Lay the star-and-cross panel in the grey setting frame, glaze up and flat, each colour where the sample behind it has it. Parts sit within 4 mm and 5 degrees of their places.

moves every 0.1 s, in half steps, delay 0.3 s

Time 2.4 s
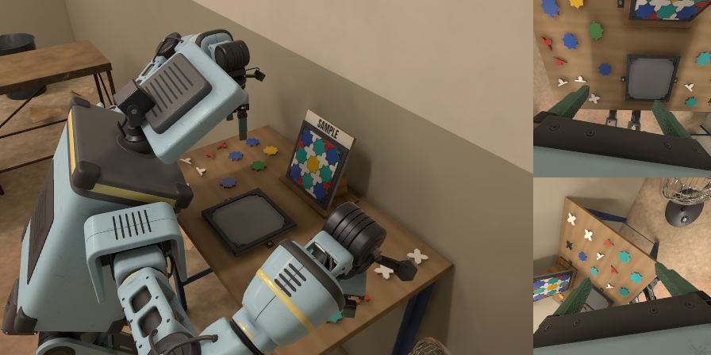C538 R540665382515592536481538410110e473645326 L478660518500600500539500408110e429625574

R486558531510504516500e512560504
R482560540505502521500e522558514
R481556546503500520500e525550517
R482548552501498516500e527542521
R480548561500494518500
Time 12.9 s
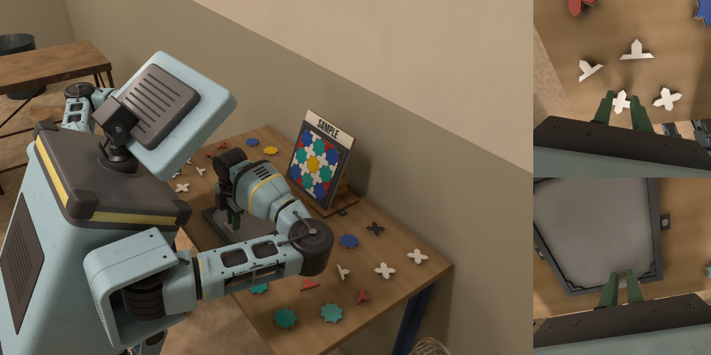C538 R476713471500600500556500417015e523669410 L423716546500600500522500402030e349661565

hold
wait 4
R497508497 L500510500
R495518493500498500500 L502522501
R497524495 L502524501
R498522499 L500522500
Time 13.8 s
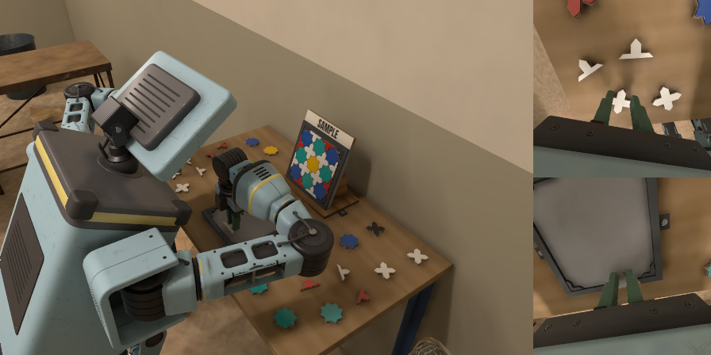C538 R476713471500600500556500417015e523669410 L423716546500600500522500402030e349661565

R500516500 L500516500
R500510500500500500511 L500508500498500499480
hold
hold
L500500500
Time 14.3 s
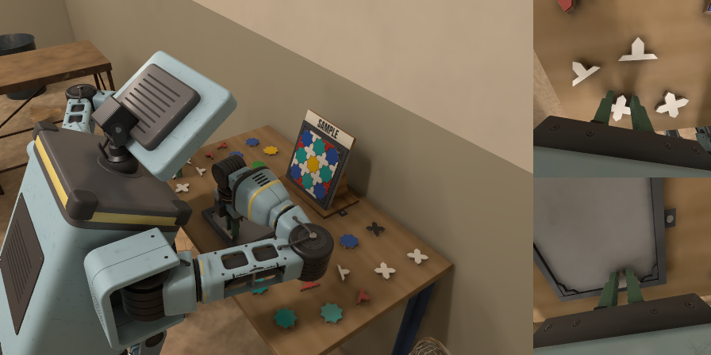C538 R476718470500600500557500418015e523672409 L424721546500600500522500402030e350663565

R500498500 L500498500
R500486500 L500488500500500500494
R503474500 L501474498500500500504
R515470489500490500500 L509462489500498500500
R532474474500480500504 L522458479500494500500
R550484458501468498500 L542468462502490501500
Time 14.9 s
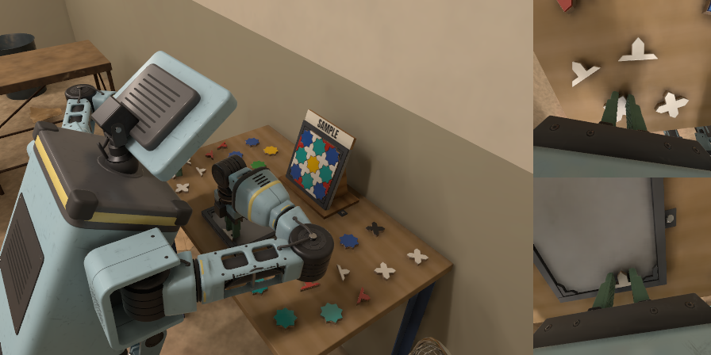C538 R476718470499600500557500418026e523672409 L424721546500600500522499402015e349663565

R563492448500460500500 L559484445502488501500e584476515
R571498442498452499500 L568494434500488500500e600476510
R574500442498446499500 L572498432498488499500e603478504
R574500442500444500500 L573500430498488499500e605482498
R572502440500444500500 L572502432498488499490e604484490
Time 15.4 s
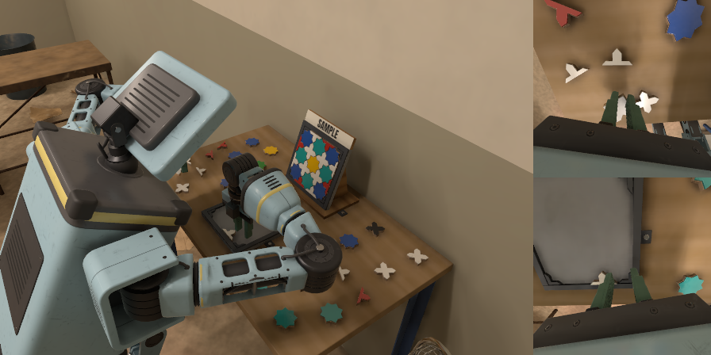C538 R486712462500600500574500433030e526670397 L432712538500600500529500404015e361658567

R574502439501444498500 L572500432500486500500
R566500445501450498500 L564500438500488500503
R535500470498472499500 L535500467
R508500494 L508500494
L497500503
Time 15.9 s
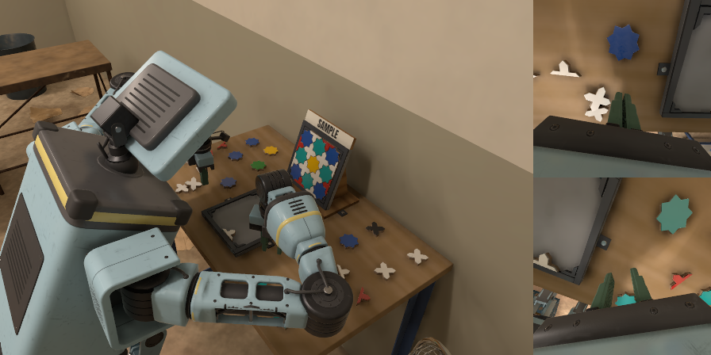C538 R506712446500600500598501478030e527670372 L452712519500600500540500408003e391653566

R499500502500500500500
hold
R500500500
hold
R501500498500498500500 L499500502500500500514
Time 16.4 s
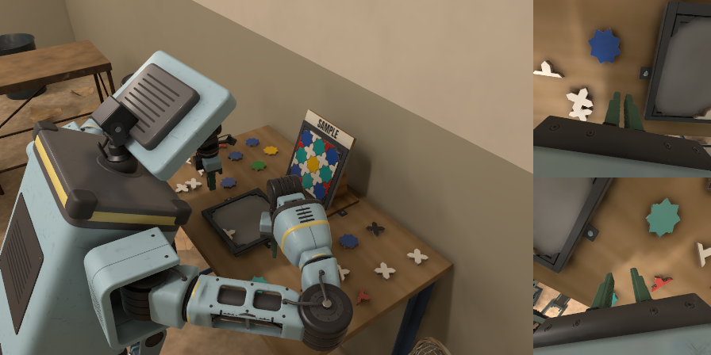C538 R510712442500600500600500491030e527670368 L456712515500600500542500409009e397653564

R510500490500490500500 L492500509501506506500
R522500482500482500500 L486500520500512513500
R537502471500470500500 L478502533499518517500
R547504461500462500500 L469502544499522520500
R551508457501460498500 L465504549498522522500
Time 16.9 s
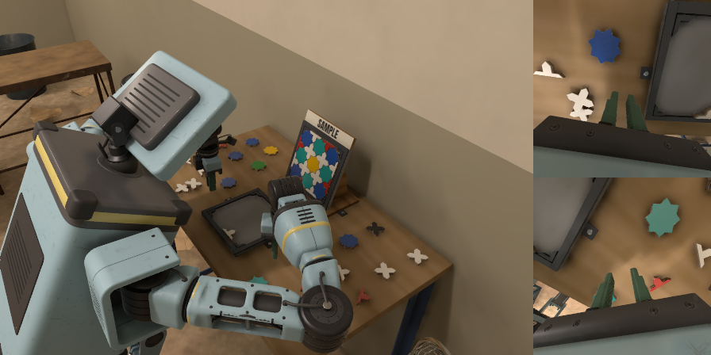C538 R512712441500600500600500496030e526670365 L455712516497600500539501408023e396653564

R549514460501462498500 L467506546497522523500
R537516471498470499500 L475508534498516519500
R525514482498480499500 L484506523498510512500
R512506492 L493504512501506506500
R503502497
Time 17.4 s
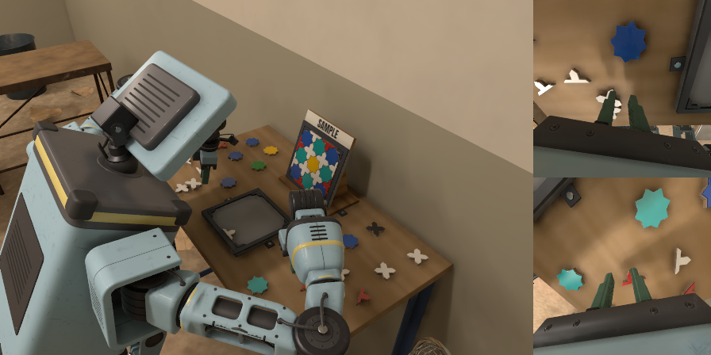C538 R523714431500600500596500526030e523671355 L448713527480598500522504403023e392655565

L500500500
L500500500500500500500
hold
hold
L494518501498500499507e493504502
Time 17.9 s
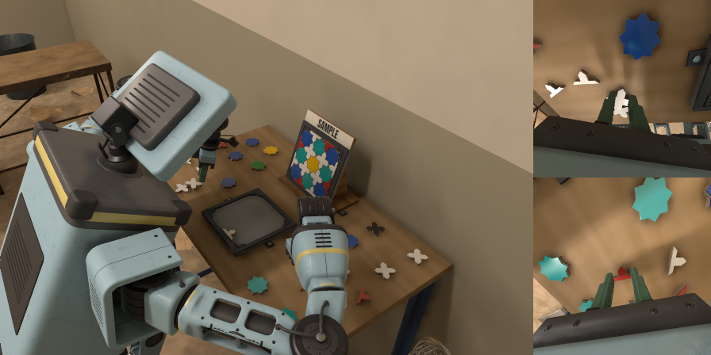C538 R526716429500600500594500535030e523672353 L445714530475597501516505401023e392656566

L489534501e486510504
L490534500500500497500
L493524499
L496514499
L497508500
hold
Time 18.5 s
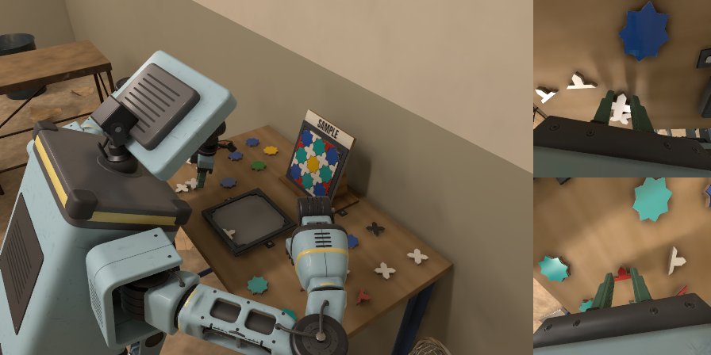C538 R526716429500600500594500535030e523672353 L444720530476597500516504401030e390658566

hold
L500500500500500500480
hold
hold
hold
hold
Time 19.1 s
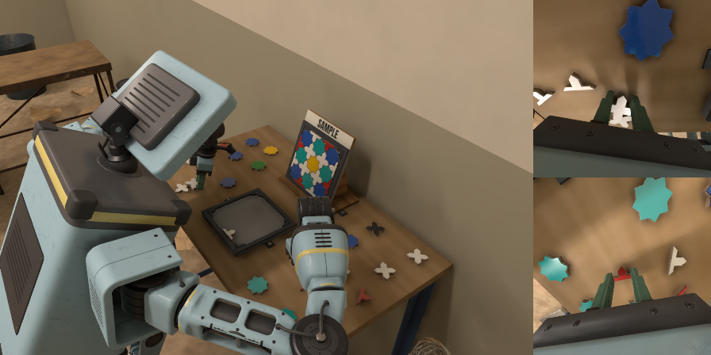C538 R526716429500600500594500535030e523672353 L443721530476597500516504401021e389659567

L502500501500500500494
L500500500500500500504
hold
L500500500
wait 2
L504486498
L508472496
L517462488500496497500
L527458473502488494500
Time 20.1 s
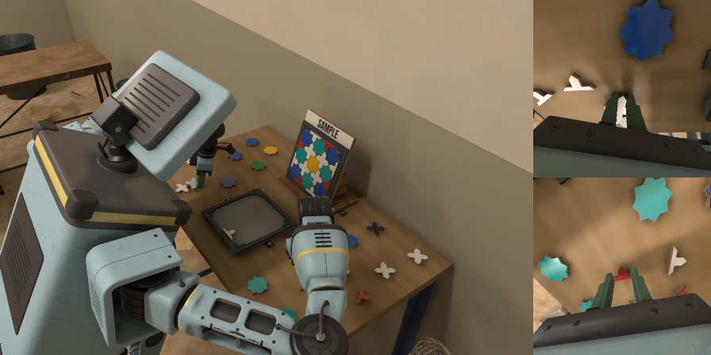C538 R526716429500600500594500535030e523672353 L443721530476597500517504401015e389659566

L545470452505482491500e546478486
L563486433505480488500e569480476
L575496422503478487500e578488471
L577500419501476486500e583488462
L576502417501478486500
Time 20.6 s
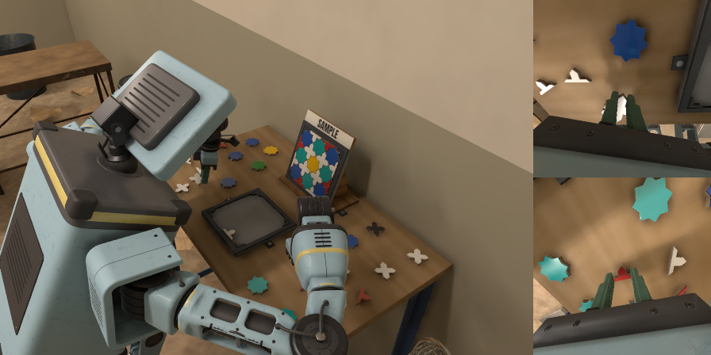C538 R526716429500600500594500535030e523672353 L450713524480598500524505403015e396654564

L577502419501478486500
L567506428500476487500
L556508442500478487500
L540508461500484490500
L525506476501488493500
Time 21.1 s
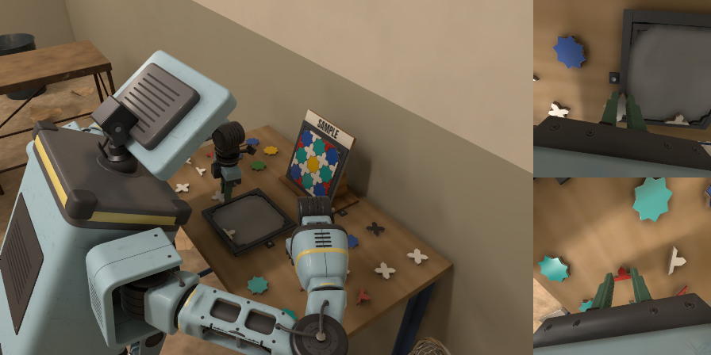C538 R526716429500600500594500535030e523672353 L470712502492600500545504411015e418652554

L512504489
hold
L500500500498500499500
hold
hold
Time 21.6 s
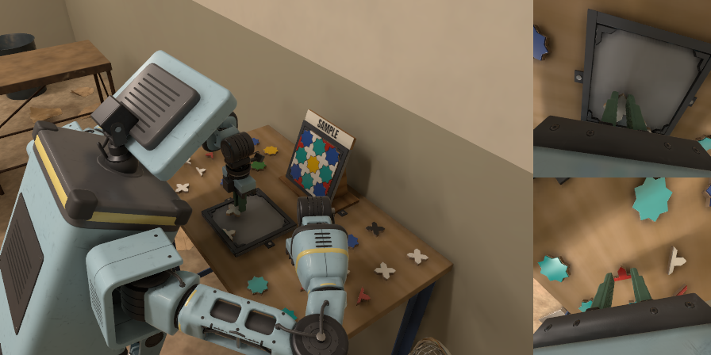C538 R526716429500600500594500535030e523672353 L480714492500600500557501418015e427652547

hold
hold
R497512500 L498506499e501498498
R497522500 L496512499500502500500e500500500
R499524502 L497518500e502506501
R499520502 L500522500e503508500
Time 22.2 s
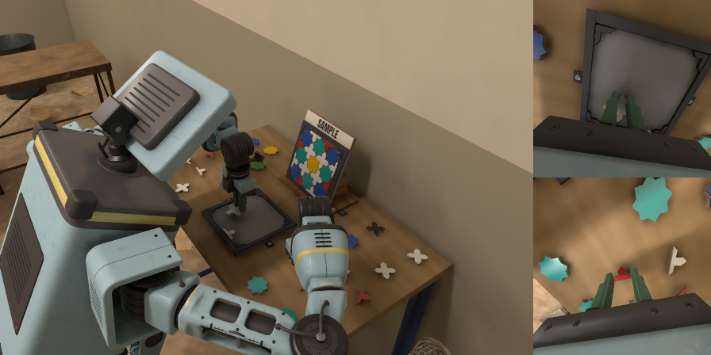C538 R526716429500600500594500535030e523672353 L480714492500600500557500418015e427653547

R500516500 L500518500e503506500
R501510498 L500508500e501506498
R500504500
hold
hold
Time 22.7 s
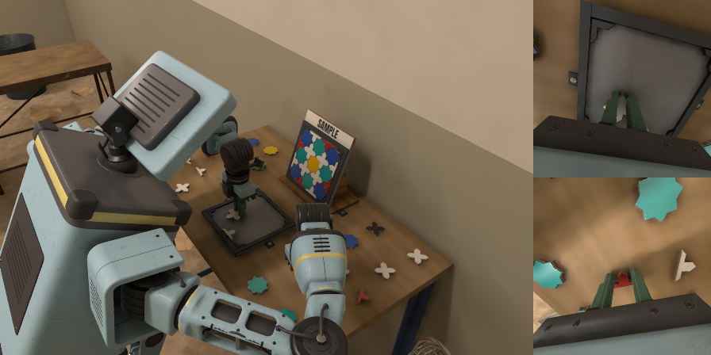C538 R526721429500600500594500535030e522674352 L480719492500600500556500417015e427654547

R500500500500500500480 L500500500500500500511
hold
hold
hold
R500496500 L500498500
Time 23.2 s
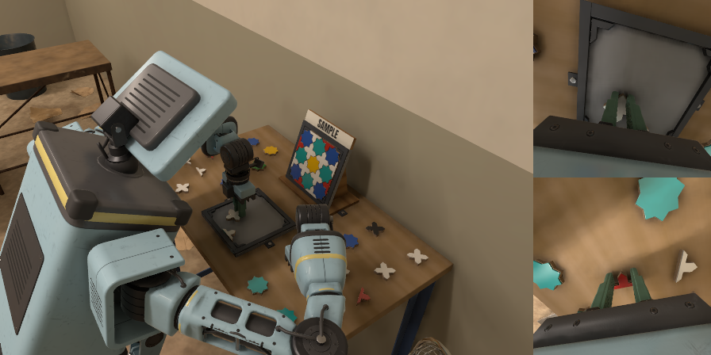C538 R526722429500600500594500535016e522674352 L480719492500600500556500417022e427654547

R500486500500500500494 L500488500
R499472502500500500504 L497474503
R491462508500496500500 L489470517
R481458520500494500500e509480520 L478474536500502500504
R463470539500492500500e514484540 L466484557
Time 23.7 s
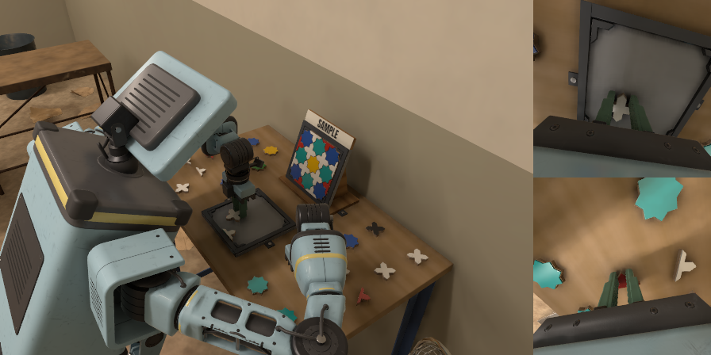C538 R526721429500600500594500535015e522674352 L480718492500600500556500417026e427654547

R447482555500490500500 L457492571500504500500
R438494566500490500500 L452498580
R437498570500488500500 L448500585502504501500e419502542
R436500569500488500500 L448500585e414500538
R436500569502490501500 L448500585500502500500e414508532
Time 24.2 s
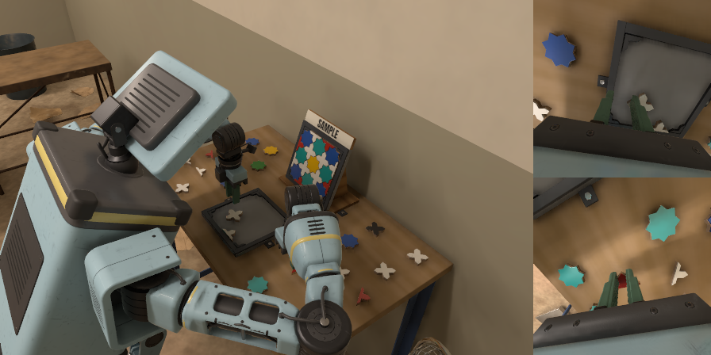C538 R518712437500600500591500540015e525670361 L473712504500600500555500416030e416651555

R434502570502490501500 L448500585500504500500e413508527
R436504569500488500500 L448500585
R444504558500488500500 L448502585502504501500
R456506547500490500500 L450504583
R468508533502492501500 L457510571500502500500
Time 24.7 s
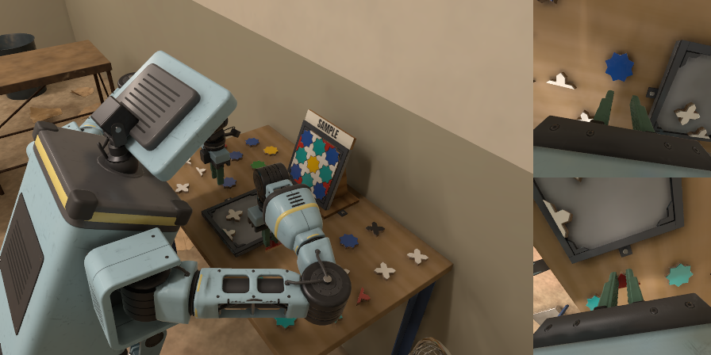C538 R501712456500600500587500549015e528671385 L459712527500600500552500415030e392653565

R479508522502494501500 L466516557500502500500
R492504509 L477516538
Re499492504 L487512523502502501500
R500500500 L493506512
hold
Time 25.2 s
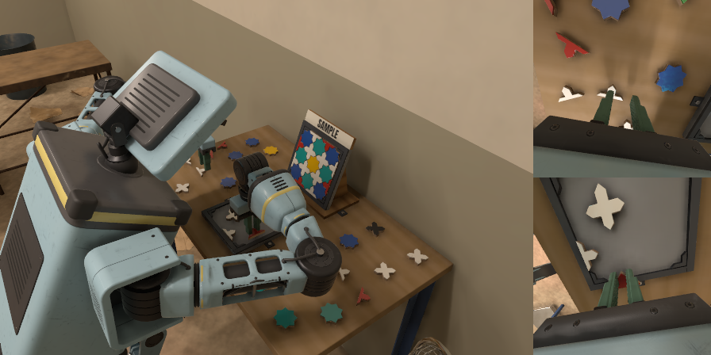C538 R490714468500600500582500557015e525673400 L446714547500600500550500413030e372658568

hold
hold
hold
R497506500 L503510500
R497512500 L503522500
R497518500 L500526500e502502501
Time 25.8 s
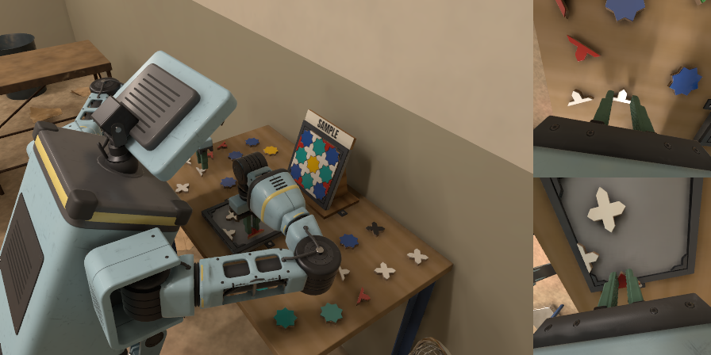C538 R489714468500600500582500557015e525672401 L444716550500600500549500413030e369659568

R500520500 L500522500
R500516500 L500514500
R500510500498500499511 L500508500500500500480
hold
hold
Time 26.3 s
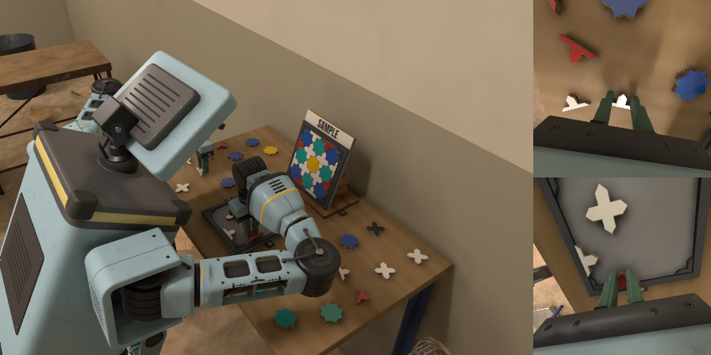C538 R489717468500600500582500557015e525674401 L444720550500600500549500413030e370660568

L500500500
R500498500 L500498500
R500486500 L500488500500500500494
R503474500 L501474498500502500504
R521470494500504500500 L503462490500510500500
R541474487500510500504 L511460478500522500500
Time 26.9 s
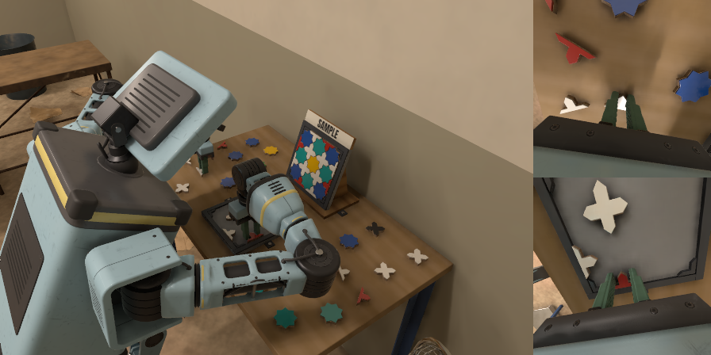C538 R489719468500600500582500557026e525675401 L444721550500600500549500413015e370660568

R566484482500514500500 L523470457500536500500
R583494478500516500500e509490448 L531482437499546502500
R593500473500518500500e509492442 L534492427499554502500
R597500471500518500500e505496447 L538498422500560500500e567486488
R598500472500518500500e504498451 L538502420500562500500e572488492
